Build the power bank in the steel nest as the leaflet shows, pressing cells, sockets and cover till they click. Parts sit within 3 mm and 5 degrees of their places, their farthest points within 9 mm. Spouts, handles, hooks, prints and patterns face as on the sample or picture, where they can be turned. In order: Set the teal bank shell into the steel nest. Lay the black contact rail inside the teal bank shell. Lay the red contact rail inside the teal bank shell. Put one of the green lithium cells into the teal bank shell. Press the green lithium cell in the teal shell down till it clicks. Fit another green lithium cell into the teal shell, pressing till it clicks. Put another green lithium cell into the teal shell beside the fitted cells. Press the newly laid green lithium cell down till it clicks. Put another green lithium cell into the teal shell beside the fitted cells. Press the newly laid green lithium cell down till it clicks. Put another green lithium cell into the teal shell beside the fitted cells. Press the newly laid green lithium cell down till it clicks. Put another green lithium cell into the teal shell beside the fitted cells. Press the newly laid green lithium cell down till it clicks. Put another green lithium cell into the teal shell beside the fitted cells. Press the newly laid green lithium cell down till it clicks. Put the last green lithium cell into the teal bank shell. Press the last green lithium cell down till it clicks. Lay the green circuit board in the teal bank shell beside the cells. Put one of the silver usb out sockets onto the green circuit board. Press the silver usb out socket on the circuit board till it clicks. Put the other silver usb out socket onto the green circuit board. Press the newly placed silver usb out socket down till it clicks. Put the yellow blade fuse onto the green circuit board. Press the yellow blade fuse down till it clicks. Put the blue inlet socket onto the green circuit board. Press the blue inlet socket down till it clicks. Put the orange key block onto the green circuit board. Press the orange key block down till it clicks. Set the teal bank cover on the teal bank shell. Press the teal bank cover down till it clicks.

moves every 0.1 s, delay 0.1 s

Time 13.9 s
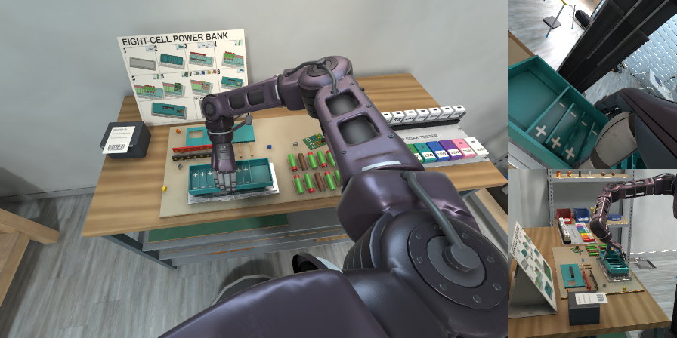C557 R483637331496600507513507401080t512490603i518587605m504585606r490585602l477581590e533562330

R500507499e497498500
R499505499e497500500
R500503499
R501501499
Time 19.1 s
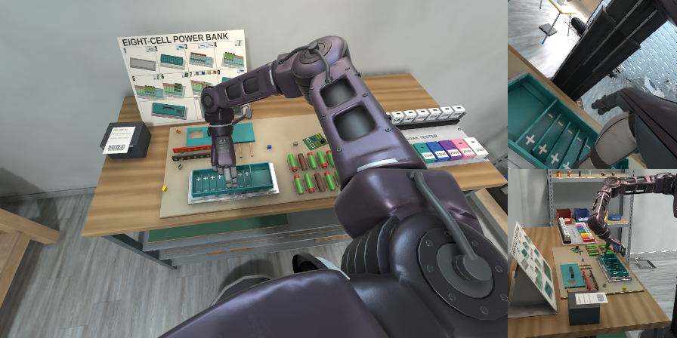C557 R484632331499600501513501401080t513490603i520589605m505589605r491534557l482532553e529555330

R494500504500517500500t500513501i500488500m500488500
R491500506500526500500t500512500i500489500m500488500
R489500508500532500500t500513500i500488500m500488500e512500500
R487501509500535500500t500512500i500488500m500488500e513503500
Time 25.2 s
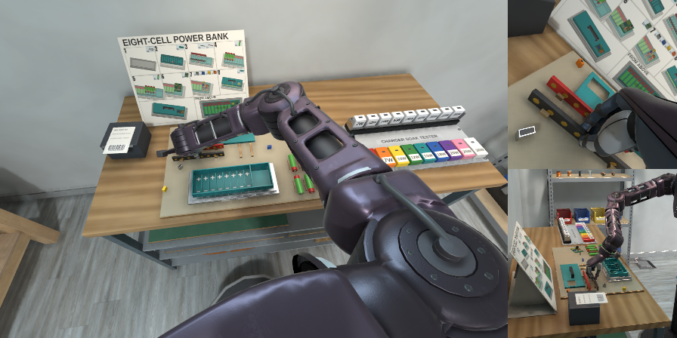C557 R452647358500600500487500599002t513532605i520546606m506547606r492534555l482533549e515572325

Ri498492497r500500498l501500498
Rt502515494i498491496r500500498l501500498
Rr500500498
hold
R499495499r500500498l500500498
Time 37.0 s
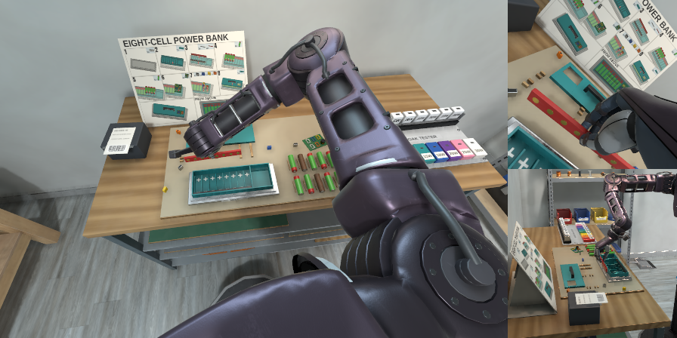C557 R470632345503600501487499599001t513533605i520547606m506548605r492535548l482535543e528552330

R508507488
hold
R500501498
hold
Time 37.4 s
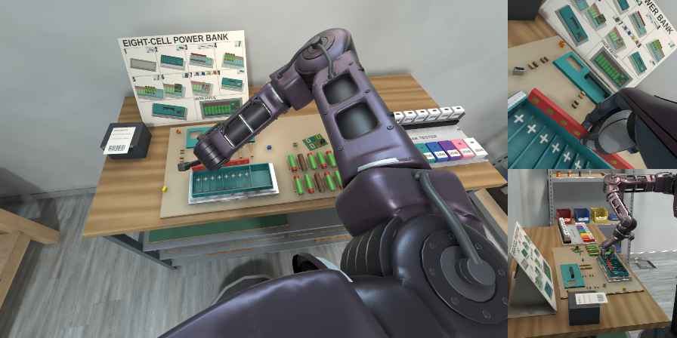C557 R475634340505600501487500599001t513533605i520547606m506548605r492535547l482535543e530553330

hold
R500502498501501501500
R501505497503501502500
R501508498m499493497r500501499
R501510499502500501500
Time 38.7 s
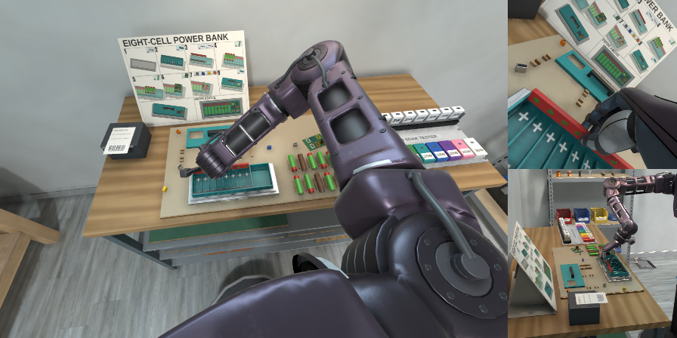C557 R474639339501600504488496599001t512533605i520547606m505548605r492536547l482535543e530557330

R500502500
R500501501
R500501500
R500502500
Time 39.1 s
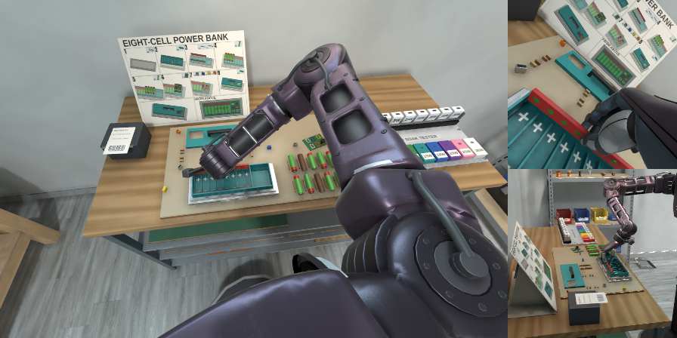C557 R474640340499600504488496599001t512533605i520547605m505548605r492536547l482535543e531558330

hold
hold
R500500499
hold
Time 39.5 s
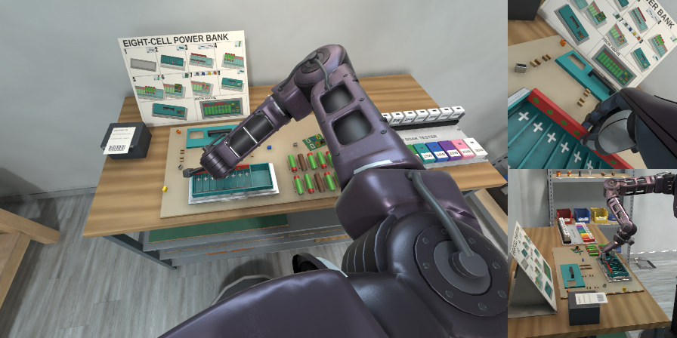C557 R474640340499600504488496599001t512533605i520547605m505547605r492536547l482535543e531558330

hold
Rt501508498i499496499m500497499
Rt499500500i500499500m500499500
Rt500498500i500502500m500502500
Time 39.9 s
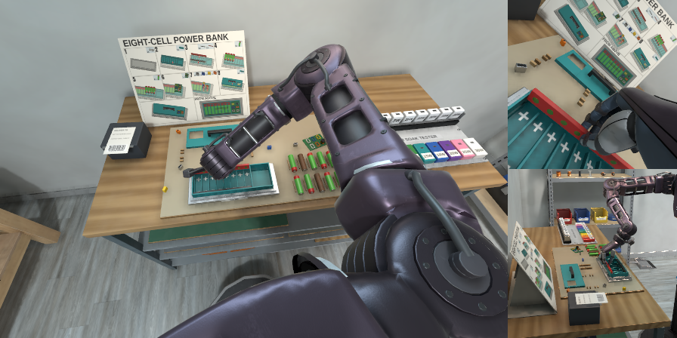C557 R475640340499600504488496599002t512533605i520547606m505548605r492536547l482535543e531558330

Rt500496500i500504500m500505500
Ri500505500m500505500
Rt500496500i500503500
Rt500498499m500501500r500498502l500500502
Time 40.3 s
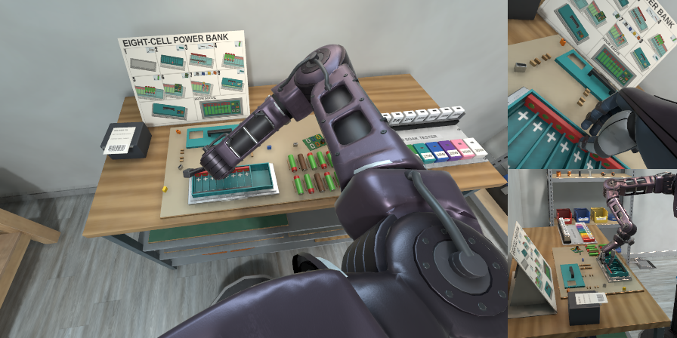C557 R475640340499600504488496599009t512529605i520551606m505551605r492536547l482535543e531558330

Rm500499500r500498505l501498504
Rr500499504l500499503
Rr500500503l500499504
Rr500501503l500499503
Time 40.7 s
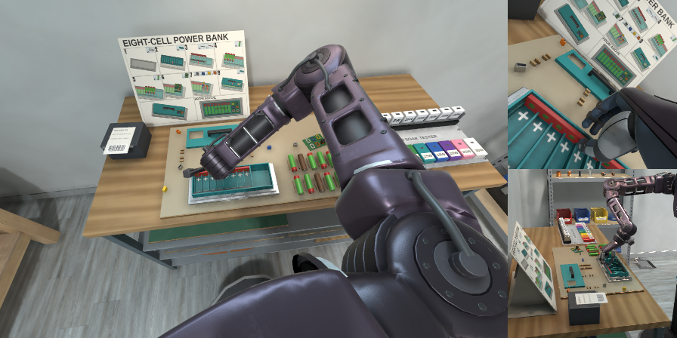C557 R475640340499600504488496599012t512527604i520552606m505552605r492534551l482534546e531558330

hold
Rr500500503l501499502
R500498499t500496500i500503500m500504500
R502492499500498500500
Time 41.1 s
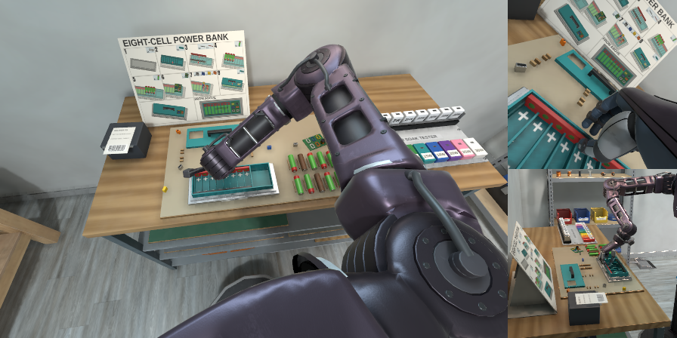C557 R475640340499600504488496599012t512527604i520552606m505551605r492535554l482533549e531558330

R507486498500494500500e513486501
R520487496500485500500
R534493493499476499500e557494495
R543498492499469499500e576504487
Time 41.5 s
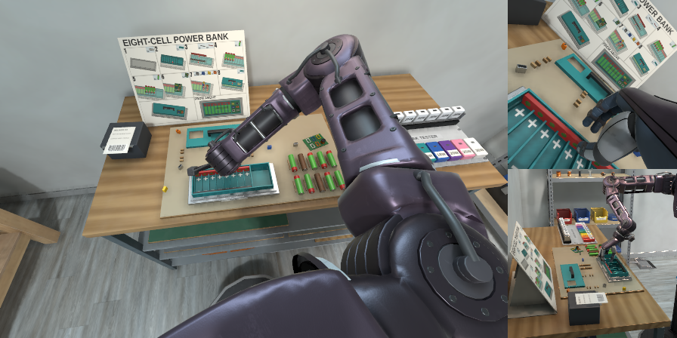C557 R478636339499600504479496598019t512523604i520555606m505555605r492534555l482532550e537554330

R546499491499466500500e584510476
R546499491499465500500e582509467
R545499491499465499500e573504462
R545500492500466499500e559498462
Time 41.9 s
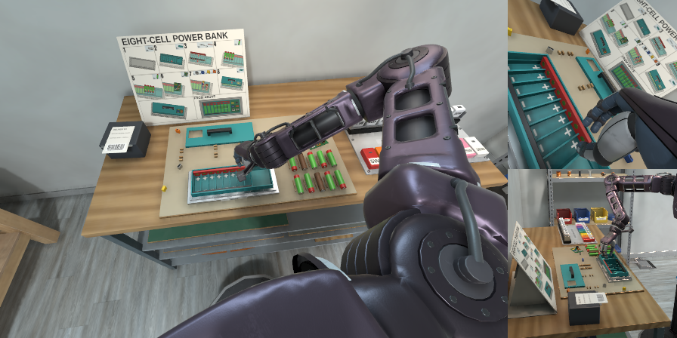C557 R495635336498600501439498579019t512523604i520555606m505555605r492534555l482532550e568556322

R543500492500468499500e546493466
R535499494500473500500e530490475
R526499495500478500500
R522500496500482499500
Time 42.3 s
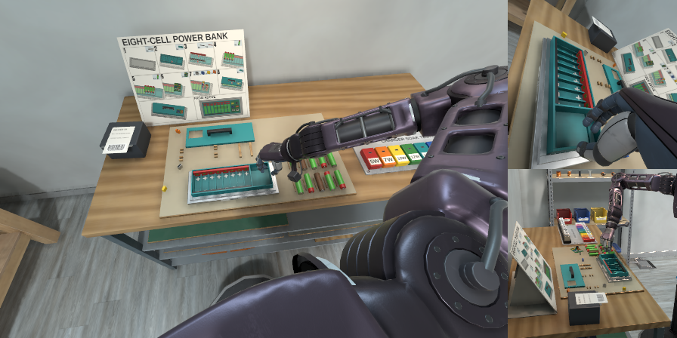C557 R512635334499600500411499546019t512523604i520555606m505555605r492534555l482532550e587554309

R521501497500483499500e513499487
R523501496500482499500e516507482
R526500494500479499500e516510480
R527499493500477499500e514508481
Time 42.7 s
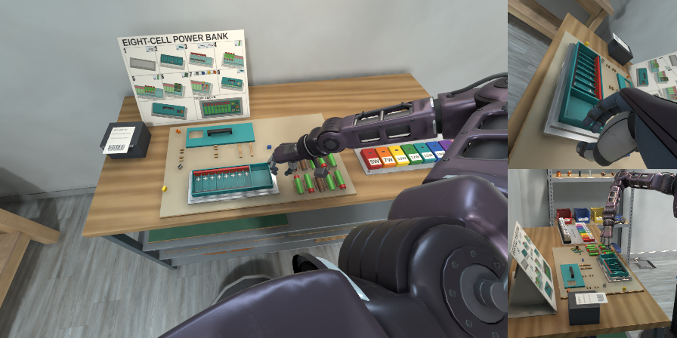C557 R522635333499600500403499524019t512523604i520555606m505555605r492534555l482532550e592553304

R526504494500477500500e509507487
R525514494500479500500e502506495
R520520496500484500500e497505502
R510521498e494505506
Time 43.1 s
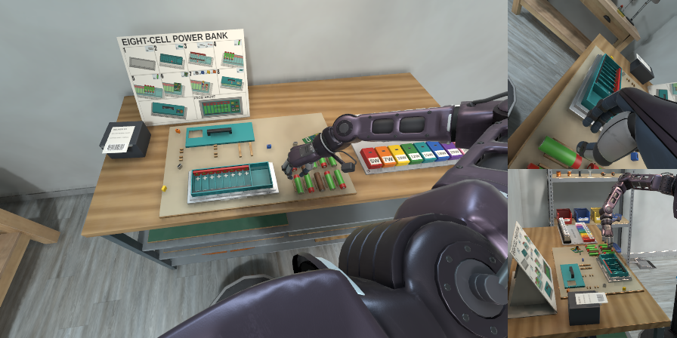C557 R533637330500600500400500495019t512523604i520555606m505555605r492534555l482532550e596555299

R502516499500497499500e494505505
R499508499
hold
hold
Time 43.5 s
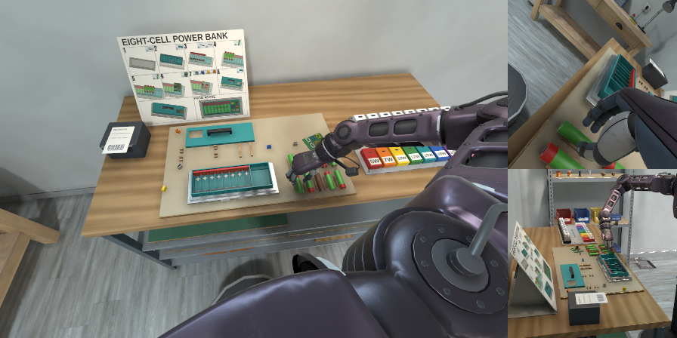C557 R535644330500600500401500487019t512523604i520555606m505555605r492534555l482532550e594557301

R500504500501499500500
R500510499
R500512499
R499511499
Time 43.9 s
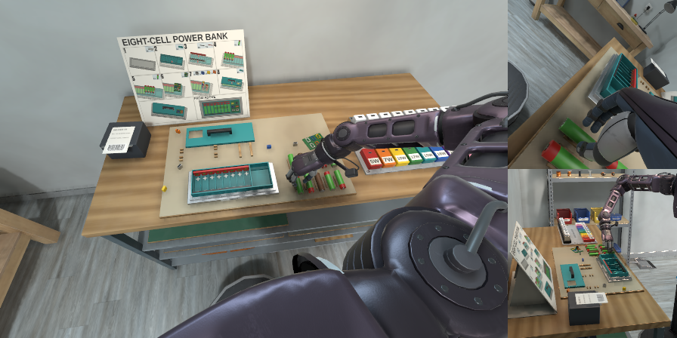C557 R536646330500600501401500486019t512523604i520555606m505555605r492534555l482532550e594558301

R499506500
R499502500500500500500
hold
hold
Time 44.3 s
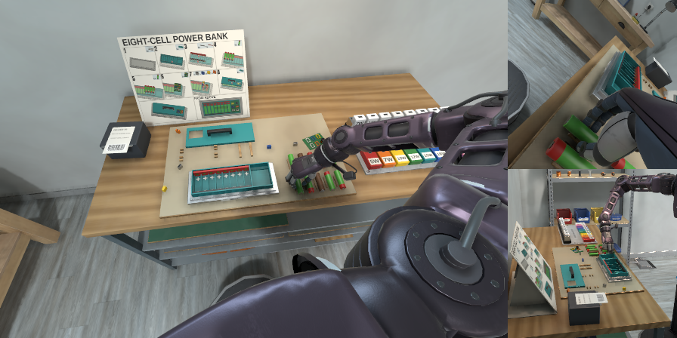C557 R536648330500600501401500486019t512523604i520555606m505555605r492534555l482532550e592559303

Rt500504500i500494499m500495500
hold
Ri500499500
Ri499498500m500499500
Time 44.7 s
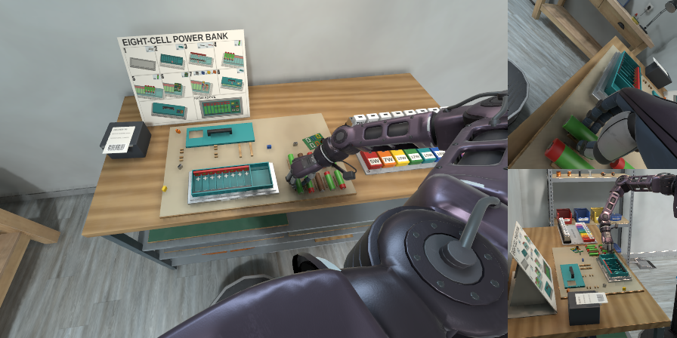C557 R535648330500600501401500486016t512525605i521553606m505553605r492534555l482532550e593559303

Rt501509497i499495498m500497498r500500499l500501499
Rt502515495i498491497m500493497r500500498l500500498
Rt502517494i498490496m500492496
Ri498489497m500492497r500500498l501500498
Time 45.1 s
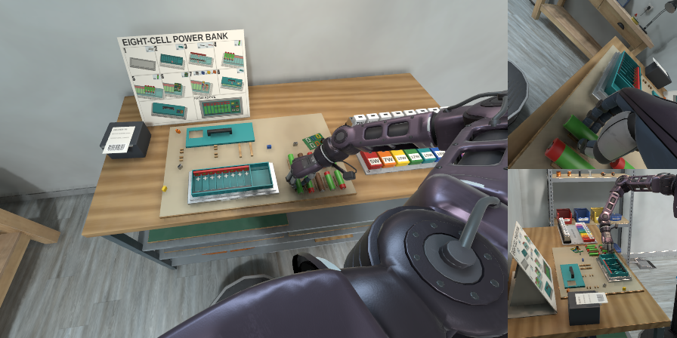C557 R535648330500600501401500486013t513527604i520553606m505553605r492534554l482533549e592559303

Rr500500498l501500498
Rm499492497r500500498
R501500499i499489496r500500498l500500498
R501493499
R499483499500500500500t501514495r499500498l500500498
R493470499
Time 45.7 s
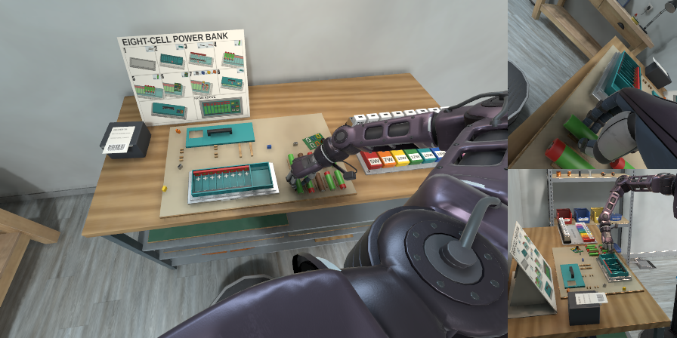C557 R536647330500600500401500486012t513527604i520552605m505552605r492534550l483533546e594558301

R484463499500500501500t502515495i498491497r500500498l500501498
R469468499
R456480499499500502500
R447491499499500503500r500501499l500501499
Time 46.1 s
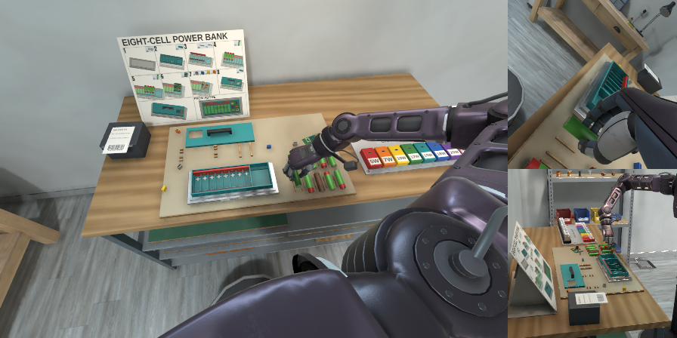C557 R530636330499600501401499486012t512527604i520552605m505552605r492534548l482533544e595556300

R445497499500500503500
R444499498500500503500
R444500498500500503500
R445500498500500503500r499501499l500501500
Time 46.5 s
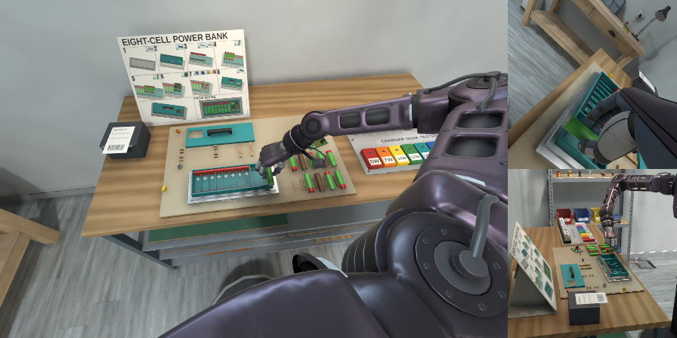C557 R509633329495600500401495486013t512527604i520552605m505552605r492535547l482534543e584557311

R445499498500500503500e457498528
R445499497500500503500e456498525
R445499498500500503500e454498522
R445500498500500503500e452499519
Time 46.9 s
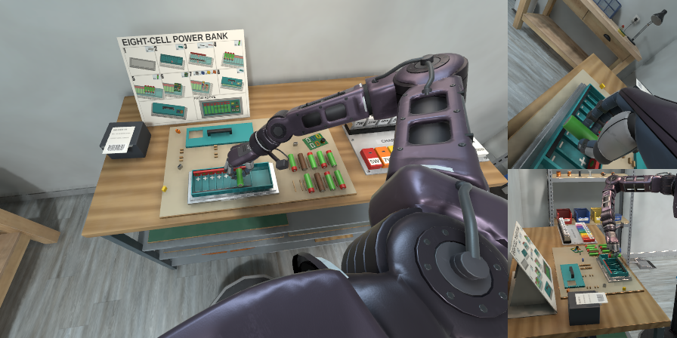C557 R487634329492600499401492486013t512527604i520552605m505552605r491536547l482535543e568556322

R447499498500500503500e450497516
R449499498500500503500e452498512
R454500498500501503500e460503507
R468505498e473507503
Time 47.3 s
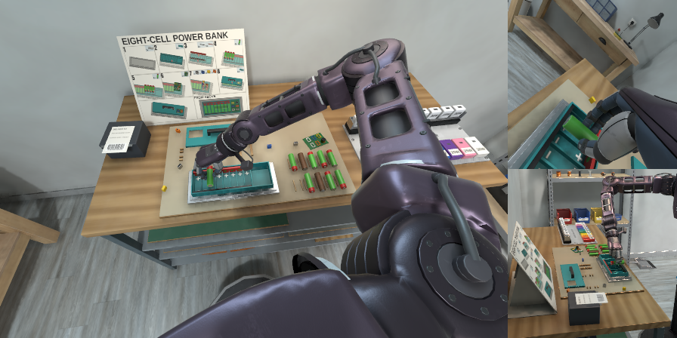C557 R466633328488599499402488486013t512527604i520552605m505552605r491536547l482535543e548555329

R483511498e485510501
R495510499501500501500e495509500
R499504500e500503500
Re501499500
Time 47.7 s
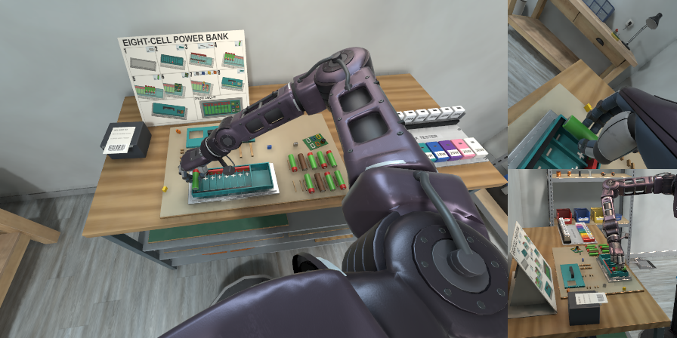C557 R457637328486599499402486487013t512527604i520552605m505552605r491536547l482535543e540559330

hold
hold
R500504499
R500509499500499500500
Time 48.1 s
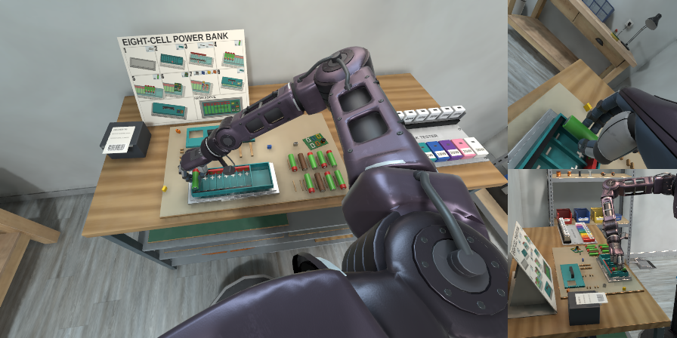C557 R457637328486599499402486487013t512527604i520552605m505552605r491536547l482535543e540559330

hold
R500503498
hold
Rt501516494
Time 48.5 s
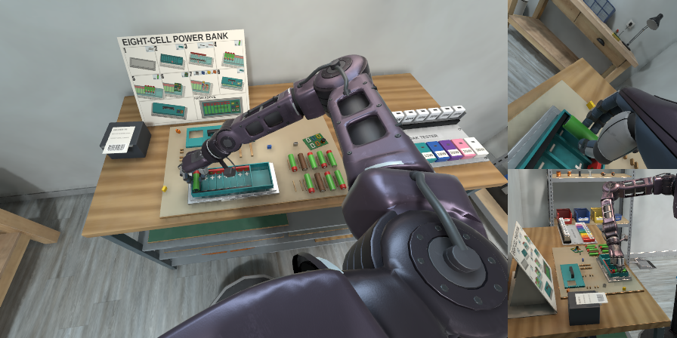C557 R457639328486599499402486486013t512527604i520552605m505552605r491536547l482535543e540562329

hold
Rt500508498i500496499m500496499
Rt501500500i500500501m500499500
Rt501498500i500502500m500502500
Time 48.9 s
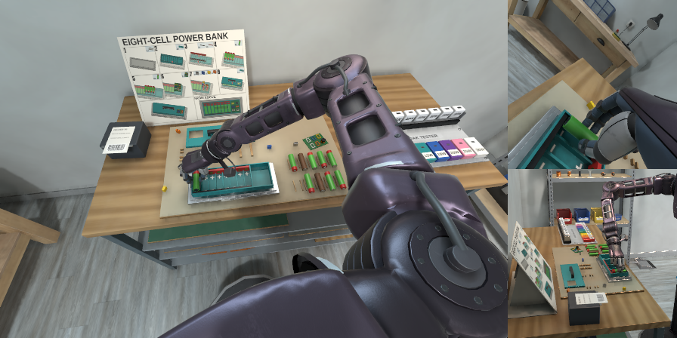C557 R457639328486599499402486486014t512526604i520553606m505553605r491536547l482535543e540562329

hold
hold
Ri500502500m500501500r500499502l500500501
R502498499t500499500m500501500r500498505l501498504
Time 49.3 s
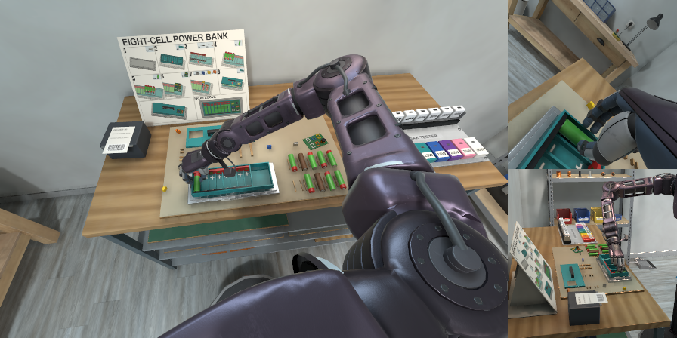C557 R457639328486599499402486486017t513525604i520554605m505554605r491535547l481535543e540562329

R506494500t500499501r500499504l500499503
R509496501500501499500l501498504
R510503500r500500502l500499503
R508510500l501499503
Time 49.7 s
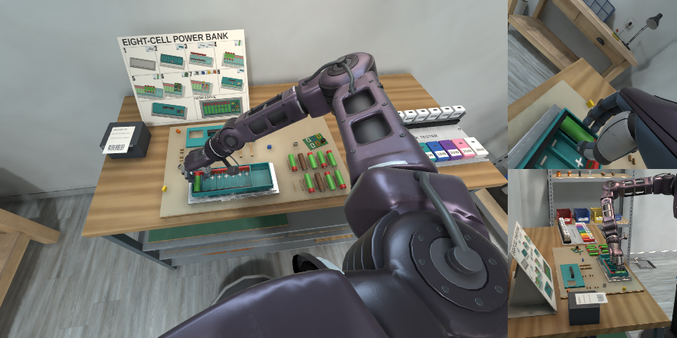C557 R460638329486599499402486486019t513524605i520555605m505555605r491534551l482533547e542561329

R505513500r500500502
R503513500r500500502
R502515500l500500501
R501514500r500500502
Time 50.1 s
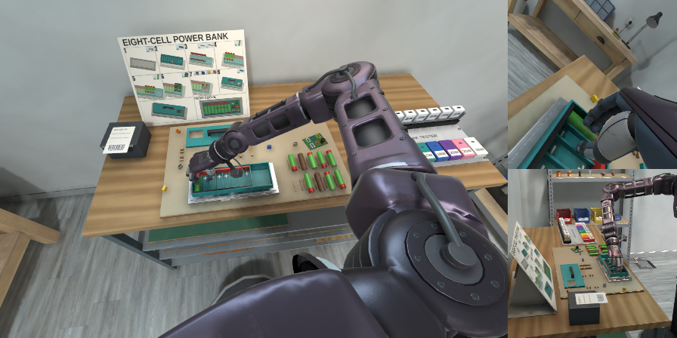C557 R461642329485599499402485487019t513524605i520555605m505555605r491534554l482533549e544564329

hold
R501513500499500498500m500501501
hold
R502513500
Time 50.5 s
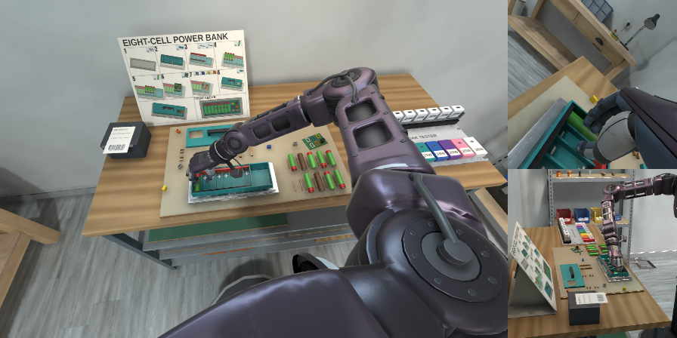C557 R461642330484599498402484487018t513524605i520555604m505554605r491534555l482533550e545567329

hold
R502512500
R502504500i500501502m501502502
R504495500e498486503
R514485503
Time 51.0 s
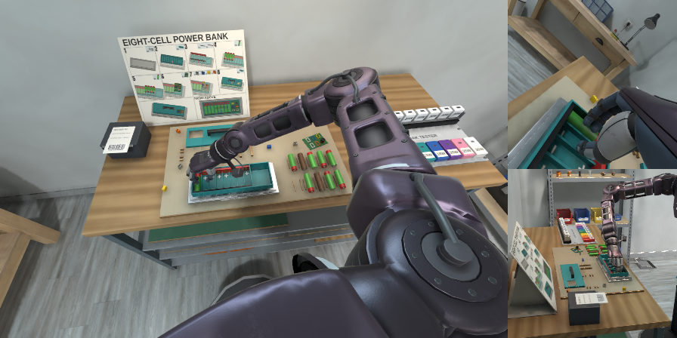C557 R461641330485599498402485487020t513524605i520556606m505556606r491534555l482533550e545566329

R527477507
R542482510i500499499m499499499
R550492512
R554499513e548504480
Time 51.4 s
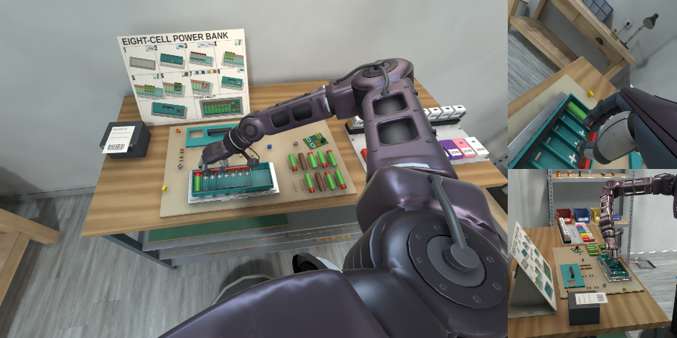C557 R474635333486599498402486487019t513524605i520555606m505556606r491534555l482533550e556561327

R554500513
R553500513
R553500514
R554500514
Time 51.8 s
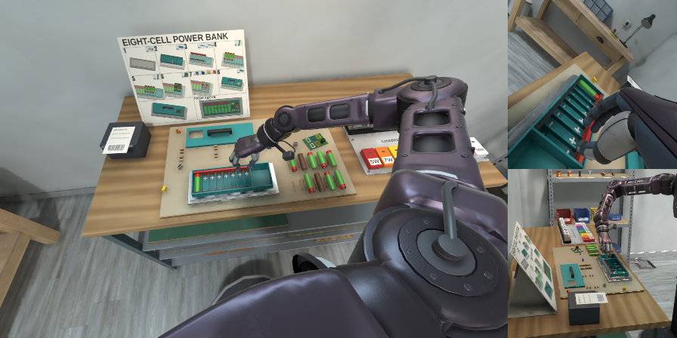C557 R495635338486599498402486487019t513524605i520555606m505555606r491534555l482533550e573564318

R554500514
R554500514
R553500514501500499500
R553500514
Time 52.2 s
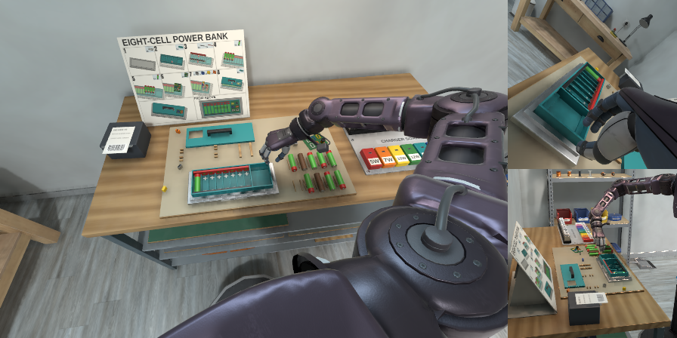C557 R517635344486599498402486487019t513524605i520555606m505556606r491534555l482533550e585564310

R553500514e512494489
R554500514e508495493
R551501514
R543510511
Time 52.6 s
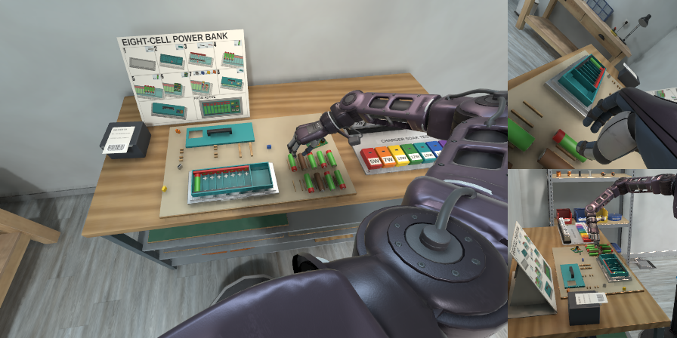C557 R539635350486599499402486487019t513524605i520555606m505556606r491534555l482533550e590561305

R531519508
R517523504
R506520502
R500512500
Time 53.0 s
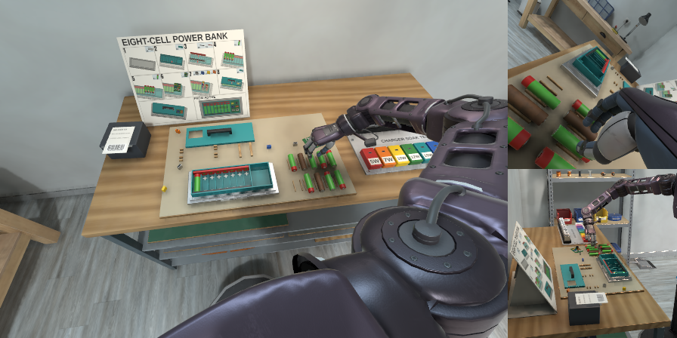C557 R550642353486599499402486487019t513524605i520555606m505556606r491534555l482533550e589564306

R499504499500500499500
hold
hold
hold
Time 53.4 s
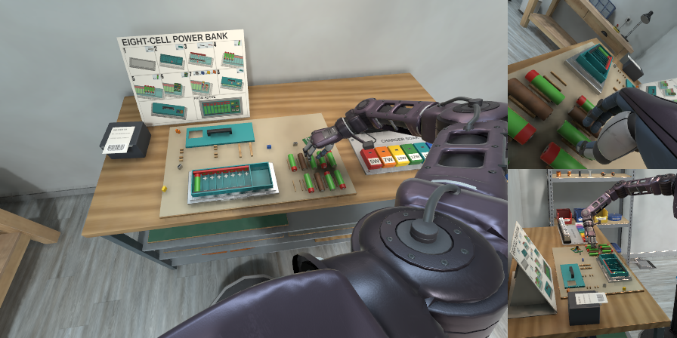C557 R550644353487599498402487487019t513524605i520555606m505556606r491534555l482533550e587566307

R499504499
R499509499
R498512499
R499511500
R499507500
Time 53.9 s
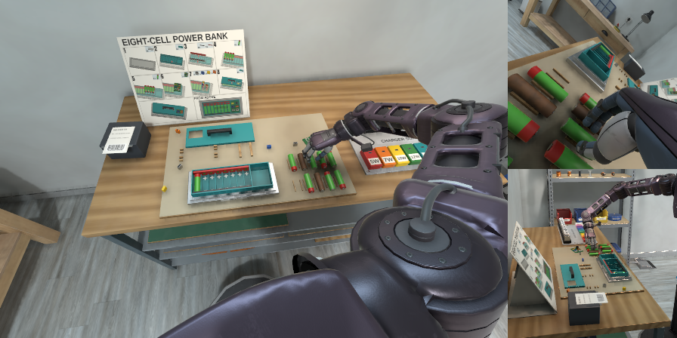C557 R550647353487599498402487487019t513524605i520555606m505556606r491534555l482533550e586568307

Rt500499500
hold
hold
Rt500504500i500494500m500495500
hold
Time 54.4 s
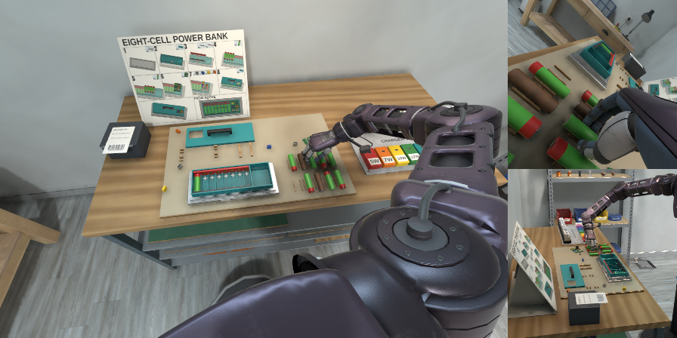C557 R550649354487599499402487487018t513525604i520555606m505555605r491534555l482533550e585569308

Rt500499500i500496500m500497500
Rt500506498i499497498m500498498
Rt501514495i499494497m500495497r500500497l501500498
Rt502519493i498492496m500493496
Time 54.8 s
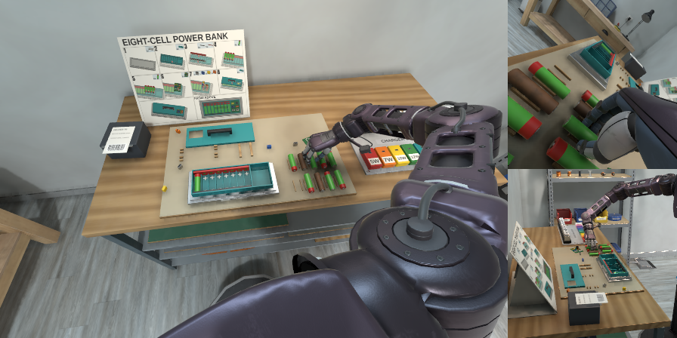C557 R550649353487599499402487487015t513525604i520553606m505553605r491534555l482533550e586569308

Rt502517494
Ri498491497r500500498l501500498
Rr500500498
Rr500500498l500500498
R499496499
R499487499r500500498l500500498
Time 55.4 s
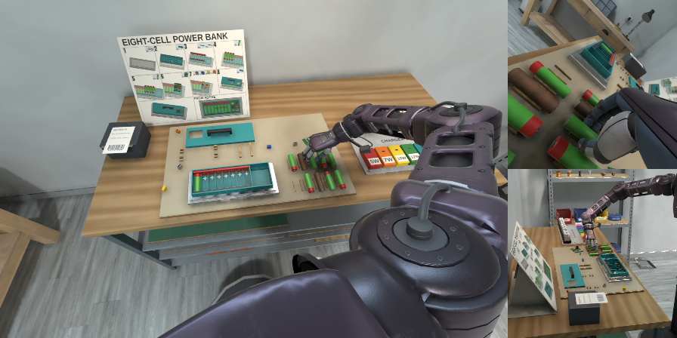C557 R550649353487599499402487487013t513527604i519553605m505553605r492534551l483533546e585569308

R495475498
R489464496
R477464493500500499500r500501498l500501499
R463473489
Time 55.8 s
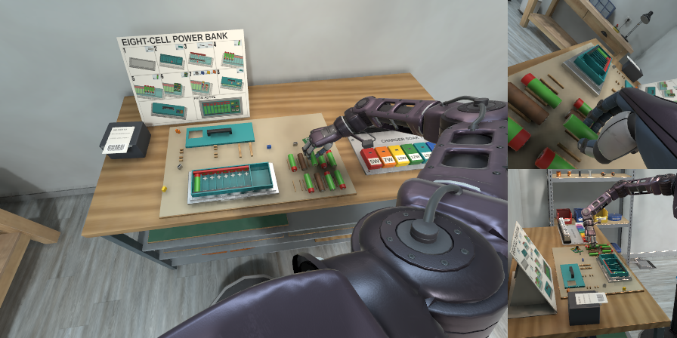C557 R548641353487599498402487487013t513527604i519553605m505553605r492534549l482533545e589564305

R452486487500500499500
R447494485
R445498485500500499500
R445499485500500499500r500501499l500501499
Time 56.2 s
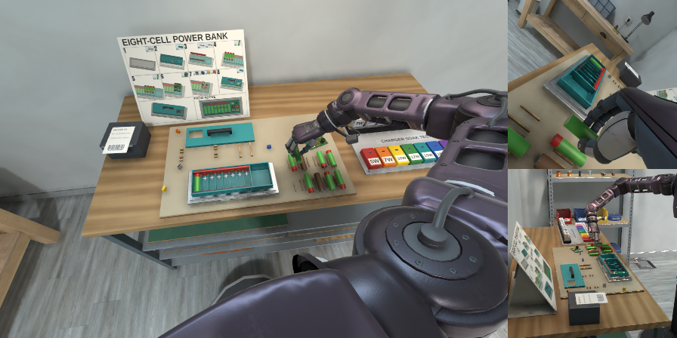C557 R531634348489599499401489487013t513527604i519553605m505553605r492535548l482534544e590562305

R445500485500500499500
R446500484500500499500e479503518
R446499484501500499500e476500520
R446499484501500499500
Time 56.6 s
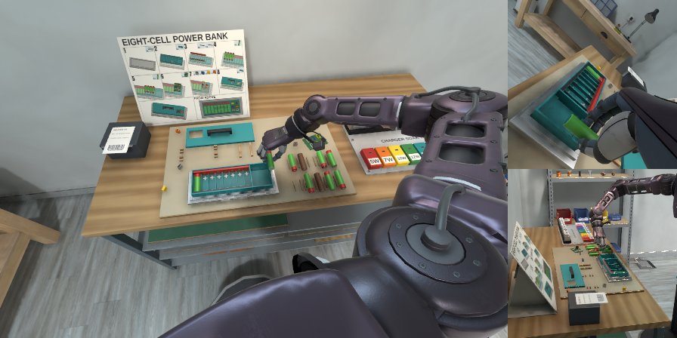C557 R510634342491600499401491487013t513527604i519553605m505553605r492535547l482535543e583564311

R446499485500500499500
R446499485500500499500
R446499484500500499500
R446499484500500499500e457498520
